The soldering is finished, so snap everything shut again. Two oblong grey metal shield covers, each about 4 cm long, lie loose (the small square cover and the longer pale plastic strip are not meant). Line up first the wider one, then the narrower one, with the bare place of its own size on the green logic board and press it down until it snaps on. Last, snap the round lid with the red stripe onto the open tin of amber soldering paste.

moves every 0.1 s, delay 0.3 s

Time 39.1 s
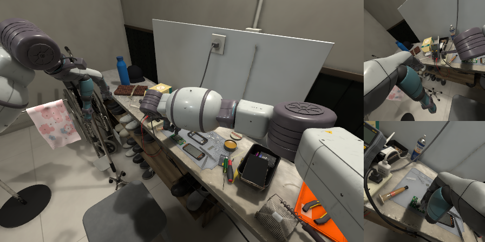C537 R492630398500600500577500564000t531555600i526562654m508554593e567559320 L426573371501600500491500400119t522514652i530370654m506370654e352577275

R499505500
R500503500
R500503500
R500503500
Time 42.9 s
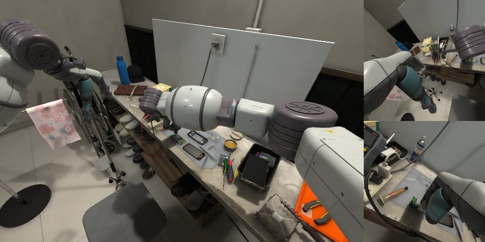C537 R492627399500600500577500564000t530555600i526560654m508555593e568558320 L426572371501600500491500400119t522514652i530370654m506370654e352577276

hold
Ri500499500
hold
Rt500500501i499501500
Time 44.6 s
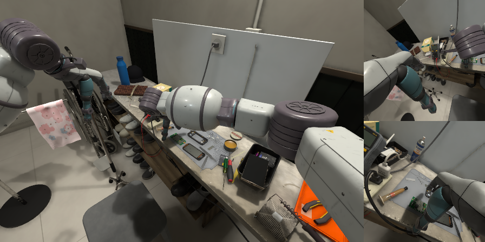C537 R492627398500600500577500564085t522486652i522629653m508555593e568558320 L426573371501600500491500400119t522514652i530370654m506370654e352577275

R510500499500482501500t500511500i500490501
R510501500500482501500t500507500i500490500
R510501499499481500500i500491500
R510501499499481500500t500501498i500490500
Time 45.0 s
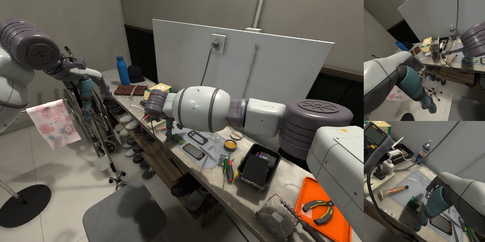C537 R495627398500600500559499581067t521499655i522619655m508555593e578556318 L426573371501600500491500400119t522514652i530370654m506370654e352577275

R510501499500482501500t500505499i500489498
R510501500500482501500t500508500i500489492
R509500500500482501500t500509498i501490486
R509500499500482501500t501510492i503491483
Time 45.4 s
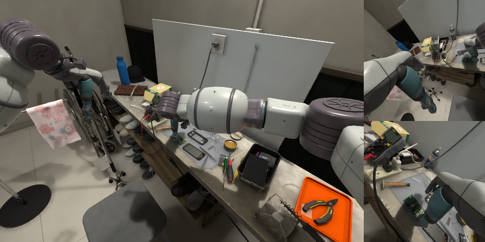C537 R499628398501600500537500593058t521503653i522608655m508555593e590554315 L426573371501600500491500400119t522514652i530370654m506370654e352577275

R510501499499482501500t502511485i503491488
R510501500499482501500t502510482i502491494
R510501500500482500500t501508487i501490499
R510501499500482500500t500508494i501490500
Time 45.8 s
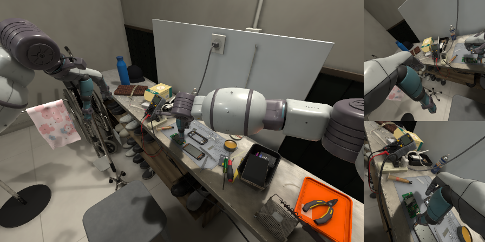C537 R503628397500600500511500599038t522516649i524593638m508555593e600552312 L426573371501600500491500400119t522514652i530370654m506370654e352577275

R510501499500482501500t500509498i501490500
R510501500499482501500t500509500i500495500
R510501499499482501500i500496500
R510501499499482500500t500506500i500498500
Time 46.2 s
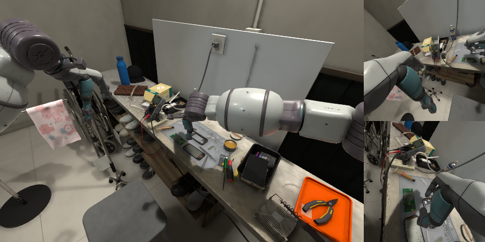C537 R507628397501600500484500599021t524527634i526581635m508554593e608551308 L426573371501600500491500400119t522514652i530370654m506370654e352577275

R510501499499482500500t500505500i500499500
R510501500499482501500t501504497i501492497m500500498
R510501500500482501500t500498500i500499500m501500500
R510501500500482501500t500501500
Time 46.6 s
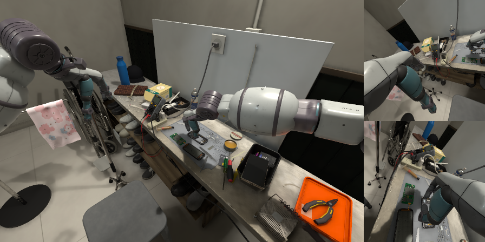C537 R511628397501600500455500589008t524537634i526577635m508554593e613550305 L426573371501600500491500400119t522514652i530370654m506370654e352577275

R509501499499483500500t500501500i500501500m500500501
R505500500499489500500t501511496i502491496m500500497
R501500500t500501500i500501500m499500500
Rt500500501m500500501
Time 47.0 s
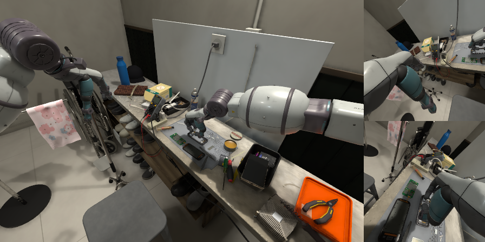C537 R515629397500600500435500576007t524537633i527575635m509554593e616550303 L426573371501600500491500400119t522514652i530370654m506370654e352577275

R501500499
hold
R500500500
hold
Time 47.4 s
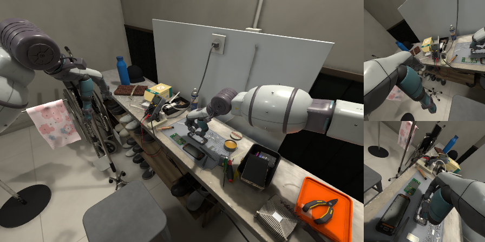C537 R516629397500600500430500572003t524541633i527575635m508554593e617550303 L426573371501600500491500400119t522514652i530370654m506370654e352577275

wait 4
R500501501
hold
hold
hold
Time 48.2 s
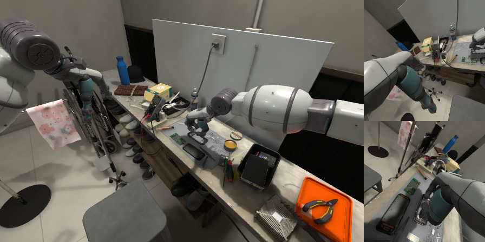C537 R516629397500600500430500572004t524540633i527576635m509554593e617550303 L426573371501600500491500400119t522514652i530370654m506370654e352577275

R511503491501501501500
R522506481502502502500
R531509475502503502500
R532510474502503502500 L501499499
R528513477502503502500 L500500500
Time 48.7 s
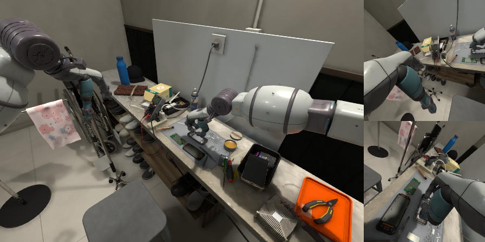C537 R521630393499600501431498573004t524540633i527576635m509554593e622551299 L426573371501600500491500400119t522514652i530370654m506370654e353577275

R521516482
R512517490500501501500e509505490
R504516497e501503498
R500512500e498503501
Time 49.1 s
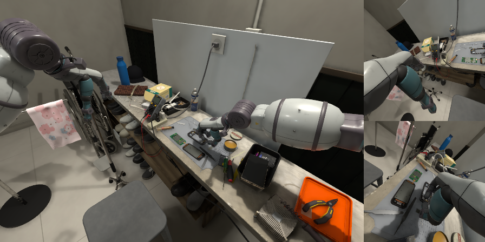C537 R531634385497600504434494575004t524540633i527576635m509554593e634554288 L426572371501600500491500400119t522514652i530370654m506370654e352577275

R500508500
R500504500
R500505500i500501501
hold
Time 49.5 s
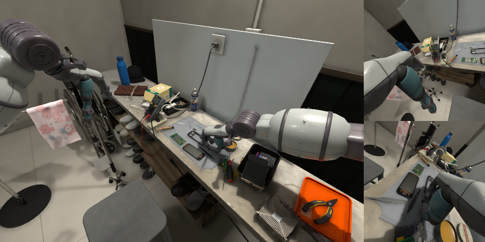C537 R533640383496600504435494576004t524540633i527575635m509554593e634555288 L426573371501600500491500400119t522514652i530370654m506370654e352577275

hold
Ri499501501
hold
Rt500502500i500500501
R501504500t500505500i500496501
R501503500
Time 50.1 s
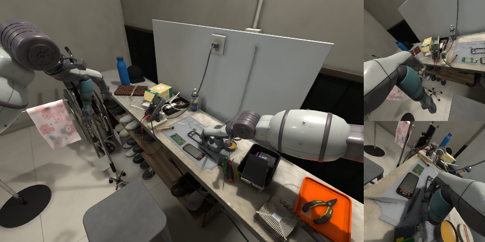C537 R533640383495600505435493576004t524540633i527575635m509554593e634556288 L426573371501600500491500400119t522514652i530370654m506370654e352577276

Rt500504500i501496500
R501503500t500503500i501495500
Rt500503500i501495500
Rt500503500i500495500
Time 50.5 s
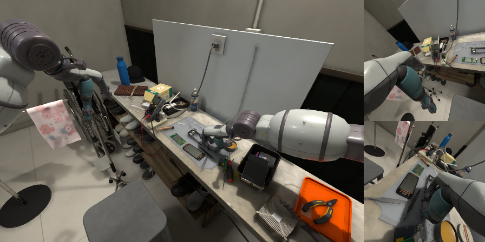C537 R533640383495600505435493576000t524545633i527572635m509554593e635556288 L426573371501600500491500400119t522514652i530370654m506370654e352577275

Rt500503500i499500500
R500501500t500503501i500501500
Rt500503501
R500502500t500499500i500498499m500500499
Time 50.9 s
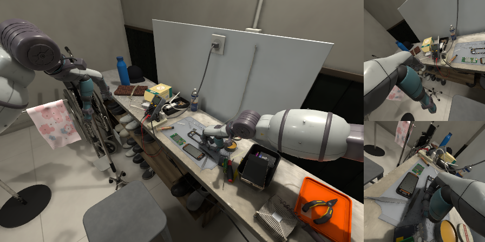C537 R533640383496600505435494576000t524548633i527568636m509554593e634555288 L426573371501600500491500400119t522514652i530370654m506370654e352577275

Rt500499500i500496499m500500497
Rm500499496
Rm500500496
R500502499m500500496
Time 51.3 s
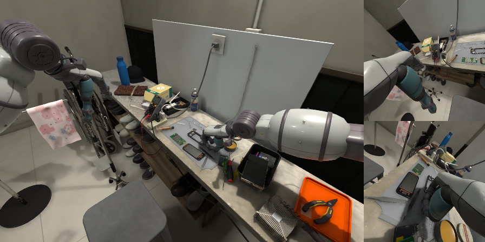C537 R533640383496600504435494576000t524550632i527568636m509554591e634555288 L426573371501600500491500400119t522514652i530370654m506370654e352577275

R501502498
R502502497m500500498
R503502496
R503502496
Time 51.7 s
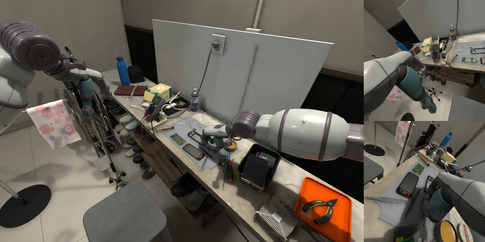C537 R533640383496600504435494576000t524550632i527567636m509554587e634555288 L426573371501600500491500400119t522514652i530370654m506370654e352577275

R503502497
R502502498
hold
R501502499
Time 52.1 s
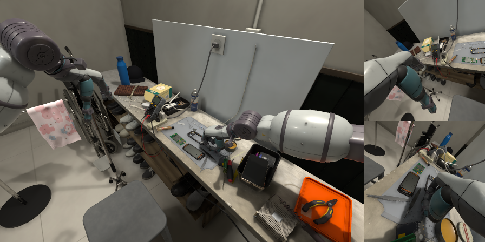C537 R534640382496600504435494576000t524550632i527567636m509554586e635555287 L426573371501600500491500400119t522514652i530370654m506370654e352577275

hold
hold
hold
R501499499m500500499
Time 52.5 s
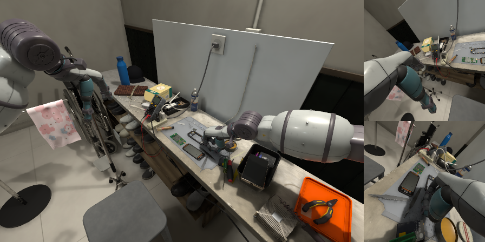C537 R534640382496600504435494576000t524550632i527567636m509554586e636555286 L426573371501600500491500400119t522514652i530370654m506370654e352577275

R501497499t500498500i500500499m500500501
R501497500t500494500i500505499m500500503
Rt500492500i499509500m500498505
Rt500493501i499508501m500499504
